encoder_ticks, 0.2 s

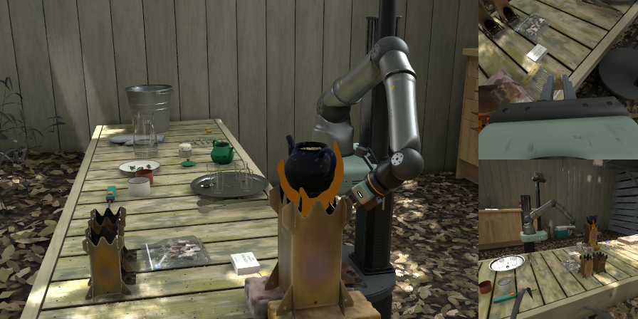R joints -99 53 -19 85 -24 76 142, 200 480 178, 56 -51 -65, -70 -71 -5, 17. Torso joints 308. Base. Camera 662 1678 679, -16 -95 -28, -98 18 -2
923,2656,1837,3021,1771,2907,3668,17,308,0,0,2048

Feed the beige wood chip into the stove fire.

897,2673,1838,2988,1719,2892,3632,14,308,0,0,2048
